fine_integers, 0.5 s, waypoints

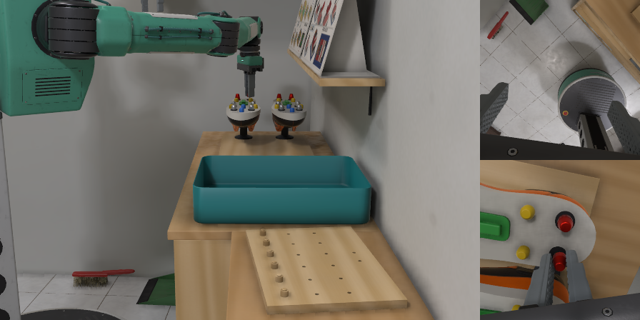R 741 59 169, 1 0 -100, 22 98 0, 15. L 551 373 437, 0 0 -100, 0 -100 0, 110. Base. Camera -349 -1546 431, 53 81 -24, 84 -55 0
74081,5858,16860,3443,31094,-40,1453,55072,37312,43729,31400,-1,-15,11000,0,0,0

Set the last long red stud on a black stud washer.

74034,5644,16734,3447,31150,-67,0,55197,37284,43665,31399,-5,-54,11000,0,15,7
